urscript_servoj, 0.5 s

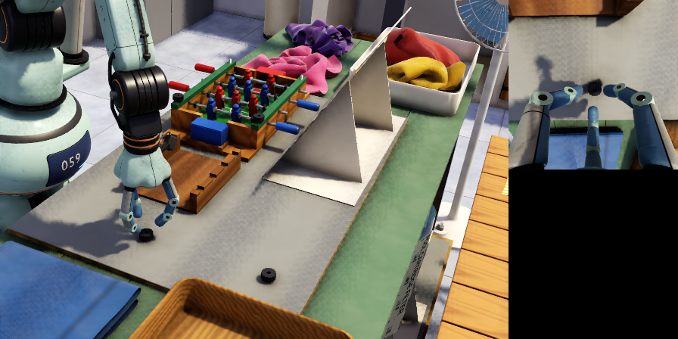R joints 27 24 116 9 31 -3, 365 -196 57, 0 0 -100, 86 -51 0, 36, tips 0 -27 147, 23 13 147, -23 13 147. Torso joints 230. Base. Camera 885 -962 726, -32 79 -52, 91 41 6
servoj([0.4658, 0.4250, 2.0262, 0.1508, 0.5476, -0.0562])
rq_move(190)
set_thumb([0.000, -0.027, 0.147])
set_index([0.023, 0.013, 0.147])
set_middle([-0.023, 0.013, 0.147])
set_torso([0.230])
set_base([0.000, 0.000, 0.0000])

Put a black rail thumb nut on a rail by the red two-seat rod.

servoj([0.4628, 0.4415, 2.0265, 0.1525, 0.5291, -0.0559])
set_middle([-0.022, 0.013, 0.147])
